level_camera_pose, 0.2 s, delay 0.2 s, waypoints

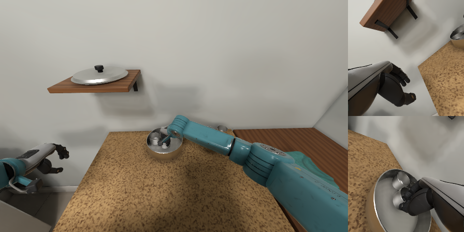R -38 496 447, 1 100 2, -45 -1 89, 0, tips 16 40 124, 22 54 126, 4 56 125. L -406 393 262, -5 95 30, 17 30 -94, 31, tips 15 -24 124, 21 -70 126, 4 -70 125. Base. Head -3 35. Camera 1325, 0 58 81, 100 0 0
R490624362501600502455499589000t500500500i500500500m500500500 L399598315495595530517530406031t500500500i500500500m500500500 B500500500 E500500

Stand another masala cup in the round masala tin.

R490625363501600502455499589000t501512496i499492497m500495498 L399598315495595530517531406031i500501500m500501500 E505496
